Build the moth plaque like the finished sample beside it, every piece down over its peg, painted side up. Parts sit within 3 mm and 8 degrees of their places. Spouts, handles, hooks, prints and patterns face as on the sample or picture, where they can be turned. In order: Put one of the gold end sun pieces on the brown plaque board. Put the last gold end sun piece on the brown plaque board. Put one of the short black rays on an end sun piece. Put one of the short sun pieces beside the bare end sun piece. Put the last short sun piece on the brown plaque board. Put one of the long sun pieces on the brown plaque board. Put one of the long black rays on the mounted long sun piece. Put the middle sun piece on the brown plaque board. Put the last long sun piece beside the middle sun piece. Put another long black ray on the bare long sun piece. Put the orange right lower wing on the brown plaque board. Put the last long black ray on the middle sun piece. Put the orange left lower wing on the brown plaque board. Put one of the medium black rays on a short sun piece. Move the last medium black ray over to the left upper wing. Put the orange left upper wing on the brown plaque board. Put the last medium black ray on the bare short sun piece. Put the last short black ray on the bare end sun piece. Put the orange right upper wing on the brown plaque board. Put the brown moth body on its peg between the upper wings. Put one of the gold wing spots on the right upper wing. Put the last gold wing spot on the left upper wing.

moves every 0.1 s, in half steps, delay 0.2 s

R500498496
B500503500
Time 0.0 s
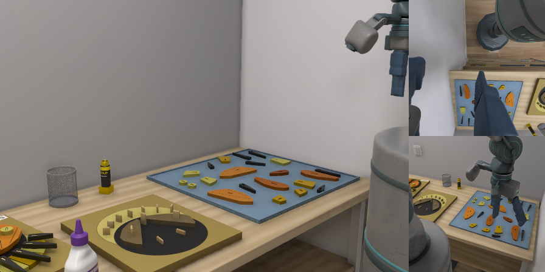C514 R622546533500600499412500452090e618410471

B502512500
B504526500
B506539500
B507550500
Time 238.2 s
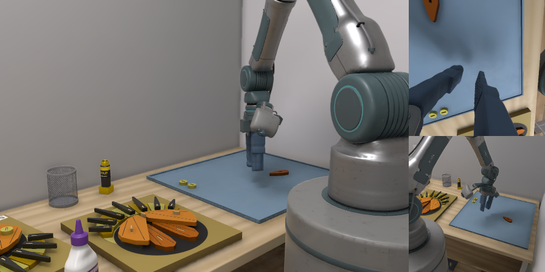C514 R542605566503599485523485404029e558465520

R567526594500484498500
R562532587500486498500
R553534571502488500500
R539528553502490500500
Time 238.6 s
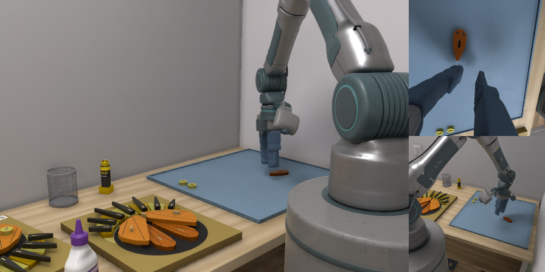C514 R556610585504599485533484407029e564475531

R521520530
R507512513502498498500
hold
hold
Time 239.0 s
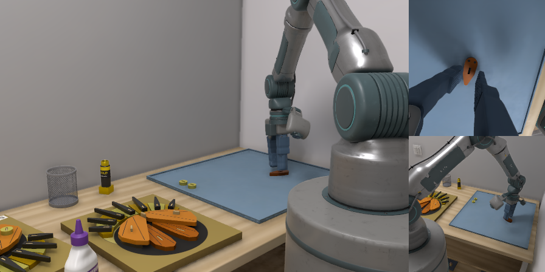C514 R561615593505599485537484409029e567482537

R500496498
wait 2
R500500498
R502504496
R502510496
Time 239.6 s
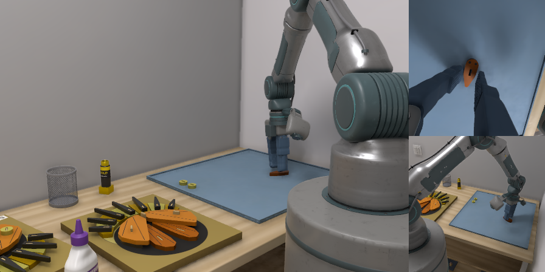C514 R561615593506599486537485408029e567482537

R500516496
R498514498
R498510498
R500504498
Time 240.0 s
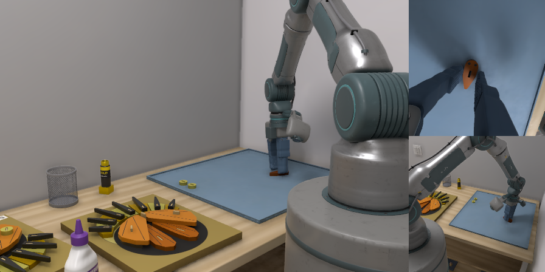C514 R562618593506599485537484408029e567484538

R500500498500500500491
hold
hold
hold
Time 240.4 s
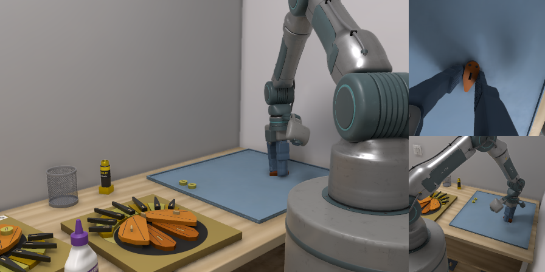C514 R562619593506599485537484409029e567484538

hold
hold
R500496496500500500493
R497490492500498500504
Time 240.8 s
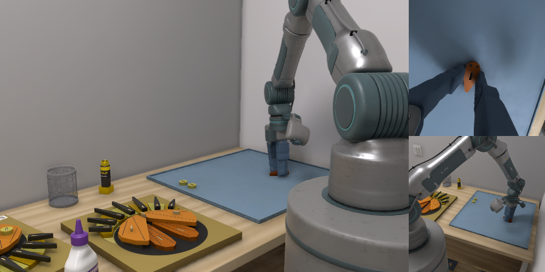C514 R562619593506599485537484409025e567484538

R491482485500494500500
R479472472500486500500
R466464455500478500500
R454458438500468500500
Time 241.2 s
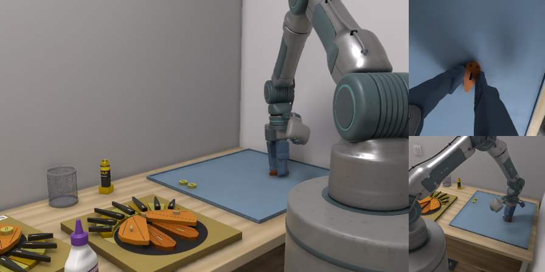C514 R561617592506599485540484410025e566481536

R445456427500462500500
R441456423500458500500
R438460421500458498500
R439468423498458500500
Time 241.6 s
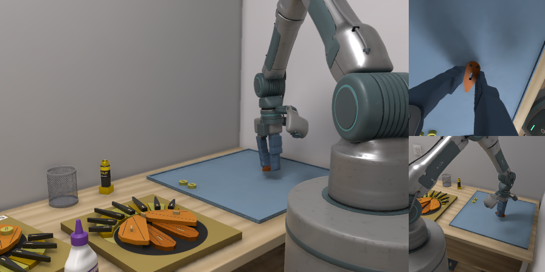C514 R551609579509599488559485421025e559471526

R437478424498458500500
R437488426498458500500
R437494424500460500500
R435496426500460500500
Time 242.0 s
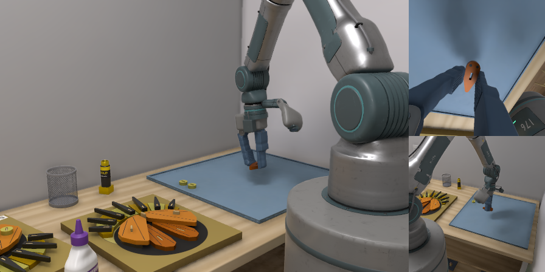C514 R539604565513599491580484442025e552463516

R435496426498458500500
R433498428498458500500
R433500426498458500500
R433498428500458502500
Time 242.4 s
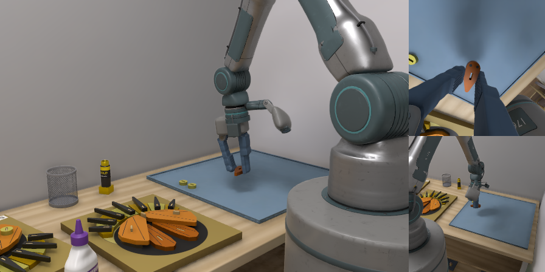C514 R526603550515599494593484467025e543460507

R431496428500458502500
R431498428498458500500
R429498428498458500500
R429498428498458500500
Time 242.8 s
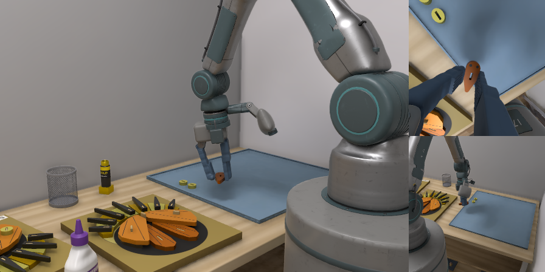C514 R512603536516599499599484495025e535459498

R429498428498458502500
R429498428498460502500
R427498428498460502500
R425498429500458500500
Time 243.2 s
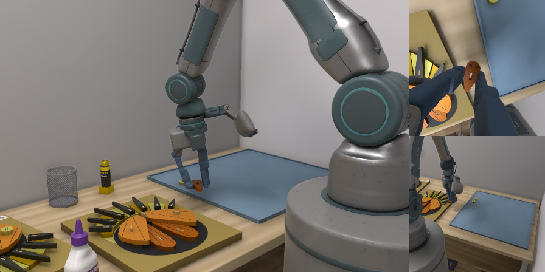C514 R496603520516599504595483528025e527459489

R425498429500458500500
R427500428498460502500
R432502434498462502500
R443510445498468502500
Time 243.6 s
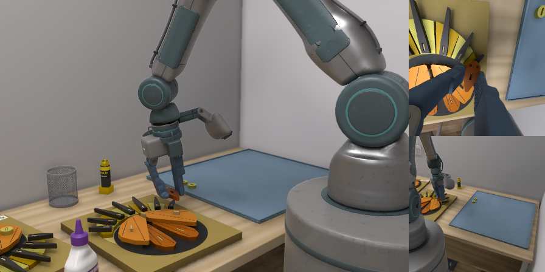C514 R482603508515598508584482551025e519460479

R458514460500478500500
R476514476498488502500
R491508489498494502500
R500502496
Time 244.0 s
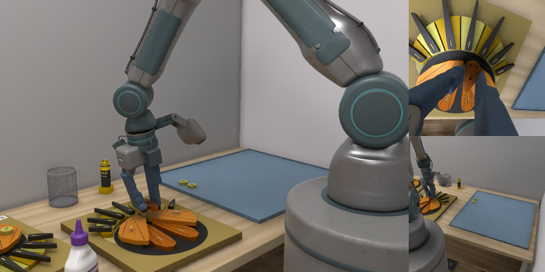C514 R471606498513599511572483567025e513464474

hold
hold
R502498500
R502500500
R502502500
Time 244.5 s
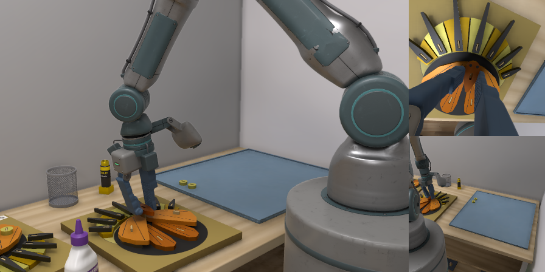C514 R470607497512599510572484568025e513464474

hold
R502500500
R502500500
R502502500
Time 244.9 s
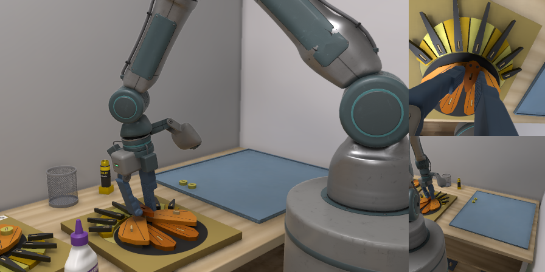C514 R470608497513599510572484568025e512464474

R502502500
R502502500
R504502498
R502504500
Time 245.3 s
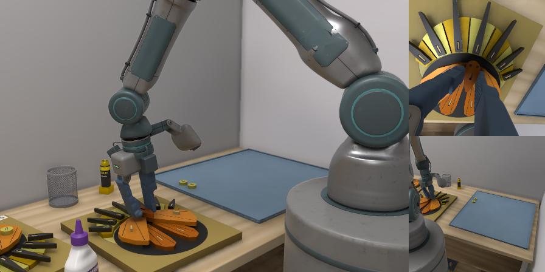C514 R470608497513599510572484568025e512465474

R502506500
R502504500
hold
hold
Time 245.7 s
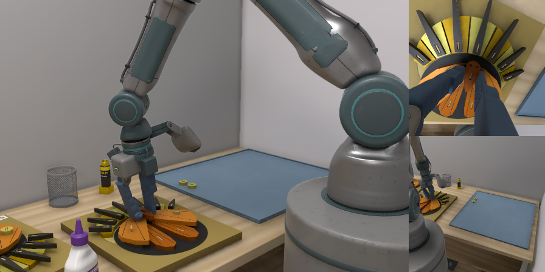C514 R470610497513599510572484568025e511466475

hold
R502498500500500500510
R502498500500500500503
hold
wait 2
